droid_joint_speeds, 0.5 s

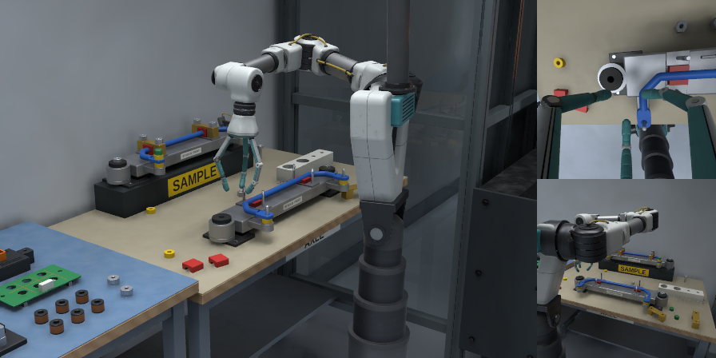R joints 103 33 -98 113 -83 79 35, 416 -3 973, 3 11 -99, -72 -69 -10, 54, tips 0 -34 199, 29 17 199, -29 17 199. Torso joints 343. Base. Camera -466 1726 1648, 40 -86 -32, -91 -42 0

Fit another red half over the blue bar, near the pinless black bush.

[-0.06, -0.28, 0.07, -0.18, -0.04, -0.04, -0.46, 0.67, 0.000, 0.000, 0.000, 0.000, 0.000, 0.000, 0.000, 0.000, 0.000, 0.000, 0.000, 0.000, 0.000]
